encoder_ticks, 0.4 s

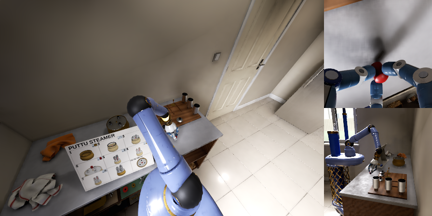R joints -17 53 -42 109 20 42 102, 405 -181 31, -31 -26 -92, -63 -66 40, 15, tips 0 -13 143, 15 6 145, -16 6 145. Torso joints 595. Base. Camera 16 116 786, 66 -31 -68, -42 -91 0
1850,2656,1569,3293,2277,2530,3212,15,0,-13,143,15,6,145,-16,6,145,595,0,0,2048

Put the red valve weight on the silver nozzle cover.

1839,2693,1565,3264,2268,2554,3236,0,0,-11,142,7,5,142,-8,5,142,595,0,0,2048
